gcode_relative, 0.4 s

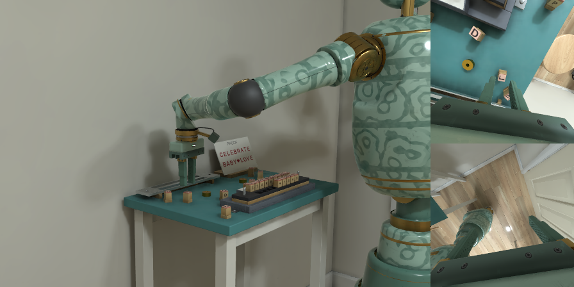R 339 -457 342, 0 0 -100, 0 -100 0, 110. L 428 503 66, 0 -1 -100, -31 95 -1, 30. Base. Camera -804 1380 438, 77 -61 -17, -62 -78 1

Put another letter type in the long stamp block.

T2 G91 G1 X0.2 Y0.7 Z-7.5
